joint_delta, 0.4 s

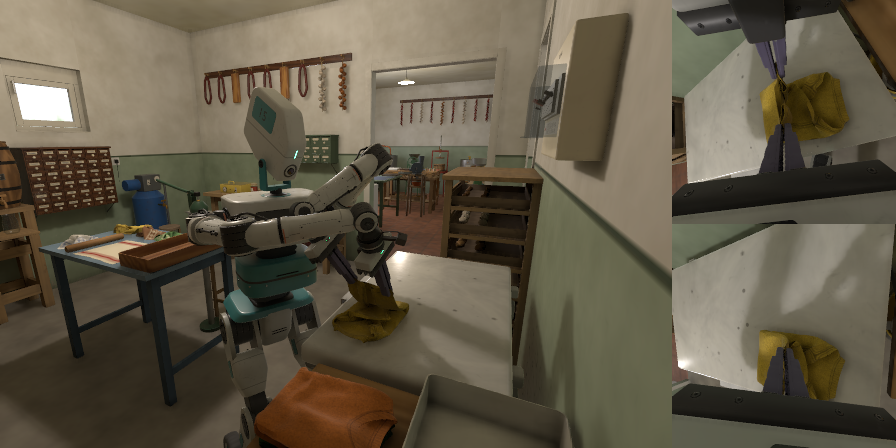R joints 98 -2 -86 64 -69 77 46, 458 166 975, -12 42 -90, 32 -84 -43, 5. L joints 132 6 -112 118 -67 93 112, 344 123 980, 24 52 -82, 32 -84 -43, 4. Torso joints 304. Base. Camera 1124 -415 1388, -82 51 -24, 53 85 -1

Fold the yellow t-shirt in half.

R461561502541499475469502 L458424480422495509489502 B500500500
